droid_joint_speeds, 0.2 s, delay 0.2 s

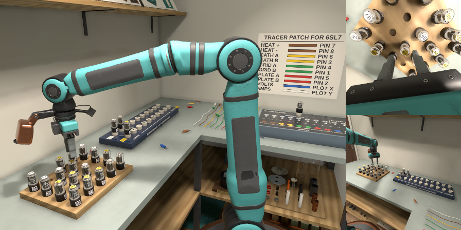R joints -1 1 103 0 76 -40, 668 8 119, 0 -1 -100, -66 75 -1, 42. Base. Camera 227 745 514, 11 -94 -33, -99 -11 -2

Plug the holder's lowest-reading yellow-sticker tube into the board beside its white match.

[0.01, 0.00, 0.00, 0.00, 0.00, -0.01, 0.61, 0.000, 0.000, 0.00]
